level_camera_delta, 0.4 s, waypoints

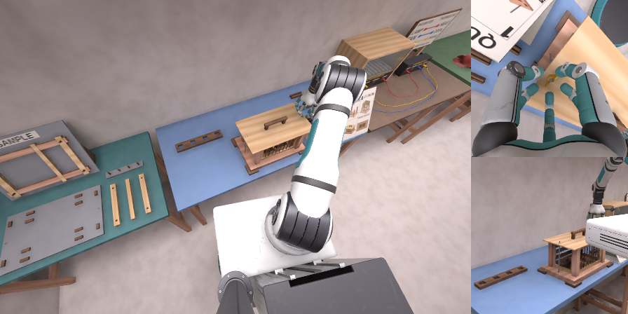R 388 763 731, 0 100 0, -100 0 -9, 42, tips 0 -29 147, 28 -8 147, 17 23 147, -17 24 147, -28 -9 147. Base. Camera 1004, 0 87 50, 100 0 0

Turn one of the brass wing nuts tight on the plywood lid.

R499503501501480500501t500500500i500500500m500500500r500500500l500500500
